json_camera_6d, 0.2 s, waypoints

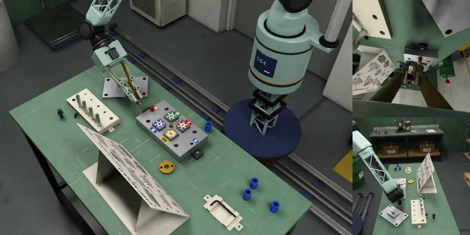R -174 -90 1530, 54 84 2, 75 -50 44, 15. Base. Camera 1198, -1 -66 -75
{"arm": {"position": [-0.174, -0.090, 1.530], "rotation": [-0.379, 0.223, 0.898, 0.749, -0.496, 0.439], "gripper": 0.015}, "base": [0.000, 0.000, 0.000]}

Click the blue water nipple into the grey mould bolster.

{"arm": {"position": [-0.140, -0.073, 1.503], "rotation": [-0.482, 0.045, 0.875, 0.744, -0.507, 0.436], "gripper": 0.000}, "base": [0.000, 0.000, 0.000]}
